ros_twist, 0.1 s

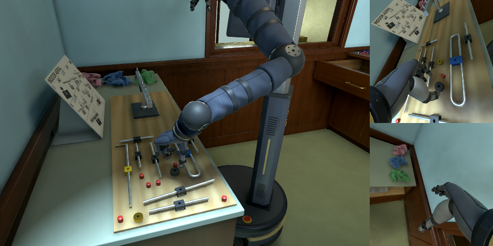R 449 -441 1222, 0 0 -100, 100 0 0, 96, tips 15 -12 123, 21 106 124, 4 106 125, -13 107 122, -28 104 102. L 129 587 842, 1 0 -100, -94 34 -1, 30, tips 15 -16 124, 15 -77 125, 6 -44 74, -10 -40 66, -22 -39 60. Base. Camera -166 1140 1298, 37 -80 -46, -91 -42 -1

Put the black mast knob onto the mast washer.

right_twist: {linear: {x: 0.000, y: 0.000, z: 0.000}, angular: {x: 0.00, y: 0.00, z: 0.00}}
right_gripper: {position: 0.096}
right_thumb: {thumb_x: 0.000, thumb_y: 0.000, thumb_z: 0.000}
right_index: {index_x: 0.000, index_y: 0.000, index_z: 0.000}
right_middle: {middle_x: 0.000, middle_y: 0.000, middle_z: 0.000}
right_ring: {ring_x: 0.000, ring_y: 0.000, ring_z: 0.000}
right_little: {little_x: 0.000, little_y: 0.000, little_z: 0.000}
left_twist: {linear: {x: -0.005, y: 0.004, z: -0.009}, angular: {x: -0.02, y: 0.02, z: -0.02}}
left_gripper: {position: 0.029}
left_thumb: {thumb_x: 0.000, thumb_y: 0.000, thumb_z: 0.000}
left_index: {index_x: 0.000, index_y: 0.000, index_z: 0.000}
left_middle: {middle_x: 0.000, middle_y: 0.000, middle_z: 0.000}
left_ring: {ring_x: 0.000, ring_y: 0.000, ring_z: 0.000}
left_little: {little_x: 0.000, little_y: 0.000, little_z: 0.000}
cmd_vel: {linear: {x: 0.000, y: 0.000}, angular: {z: 0.00}}
